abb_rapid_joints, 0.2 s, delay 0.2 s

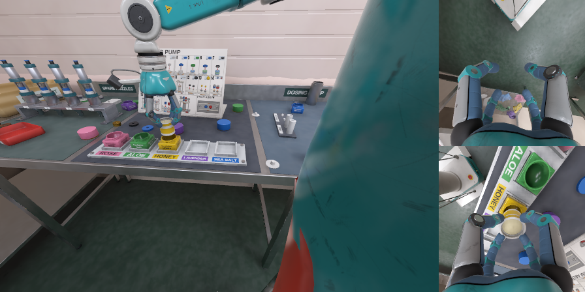R joints 76 63 -84 98 -90 73 -56, 475 -294 103, 1 0 -100, 29 -96 0, 40, tips 0 -26 122, 27 0 123, 0 28 123, -27 0 123. L joints 73 64 -76 132 -97 82 -97, 333 217 136, 1 0 -100, -100 1 -1, 59, tips 0 36 123, 36 0 123, 0 -36 123, -36 0 123. Torso joints 487. Base. Head -54 34. Camera 128 -72 277, 48 -67 -57, -81 -58 0
T_ROB_R: MoveAbsJ [76.0,63.0,-84.4,98.1,-90.2,72.6,-56.2], vmax, fine, tool0;
T_ROB_R: g_MoveTo 40.1;
T_ROB_R: Set_thumb [0.0,-25.7,122.3];
T_ROB_R: Set_index [26.5,0.0,122.9];
T_ROB_R: Set_middle [0.0,27.8,122.5];
T_ROB_R: Set_ring [-26.6,0.0,122.9];
T_ROB_L: MoveAbsJ [73.0,64.1,-76.1,131.9,-97.1,81.5,-97.1], vmax, fine, tool0;
T_ROB_L: g_MoveTo 59.4;
T_ROB_L: Set_thumb [0.0,36.4,123.3];
T_ROB_L: Set_index [36.2,0.0,122.9];
T_ROB_L: Set_middle [0.0,-36.3,123.3];
T_ROB_L: Set_ring [-36.4,0.0,123.1];
Set_torso [487.2];
Set_base [0.0,0.0,0.0];
Set_head [-54.4,34.5];

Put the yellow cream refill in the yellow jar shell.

T_ROB_R: MoveAbsJ [73.5,61.3,-85.4,96.6,-92.5,70.1,-56.1], vmax, fine, tool0;
T_ROB_R: g_MoveTo 25.5;
T_ROB_R: Set_thumb [0.0,-20.1,120.2];
T_ROB_R: Set_index [15.8,0.0,118.7];
T_ROB_R: Set_middle [0.0,18.0,119.1];
T_ROB_R: Set_ring [-15.1,0.0,119.1];
T_ROB_L: g_MoveTo 59.7;
T_ROB_L: Set_thumb [0.0,36.5,123.2];
T_ROB_L: Set_index [36.0,0.0,123.0];
T_ROB_L: Set_middle [0.0,-36.6,123.3];
T_ROB_L: Set_ring [-36.3,0.0,123.1];
